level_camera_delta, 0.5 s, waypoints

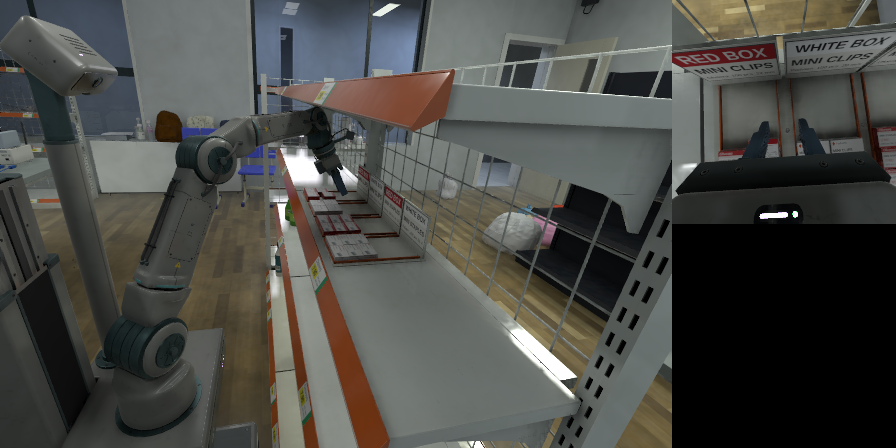R 33 278 976, 43 90 9, 22 0 -98, 41. Base. Camera 1280, 2 38 93, 100 -5 0

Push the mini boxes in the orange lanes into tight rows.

R489502558503500489500 B500500499
